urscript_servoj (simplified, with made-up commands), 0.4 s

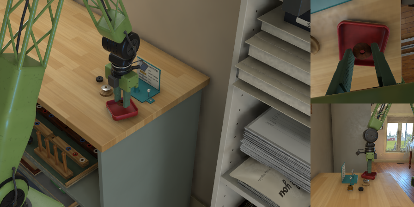R joints 8 21 136 -1 24 7, 570 -71 33, 0 -1 -100, -24 -97 1, 33. Torso joints 470. Camera -538 -833 1130, 67 39 -63, 52 -86 3
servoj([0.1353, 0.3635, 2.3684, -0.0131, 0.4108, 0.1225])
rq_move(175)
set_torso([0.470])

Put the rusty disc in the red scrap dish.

servoj([0.1338, 0.4065, 2.3897, -0.0148, 0.3461, 0.1255])
rq_move(199)
